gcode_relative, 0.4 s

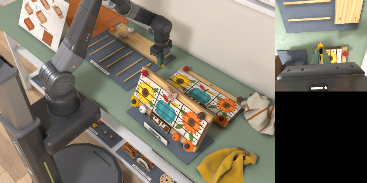R 555 -162 129, 1 -1 -100, 100 -2 1, 11. Base. Camera -407 -930 1229, 49 48 -73, 68 -73 -2

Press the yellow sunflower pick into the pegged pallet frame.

G91 G1 X-22.2 Y-54.7 Z-17.9 A0.0 B0.0 C0.0 S0.0
